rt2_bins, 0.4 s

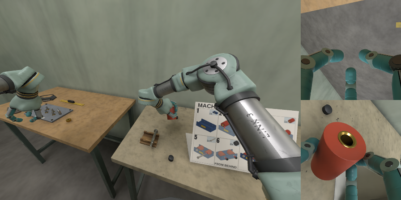R 596 -214 155, 28 -72 -63, -60 -65 48, 39, tips 0 -59 146, 9 8 145, -10 7 144. L 580 551 195, 7 53 -85, -11 -84 -53, 27, tips 0 22 146, 18 -11 145, -18 -11 145. Base. Camera 118 -9 514, 87 -11 -48, -12 -99 0

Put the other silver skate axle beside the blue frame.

0 49 137 152 138 184 125 212 128 128 128 128 129 129 127 128 128 128 128 128 128 128 128 198 128 128 128 128 128 128 128 128 128 128 128 128
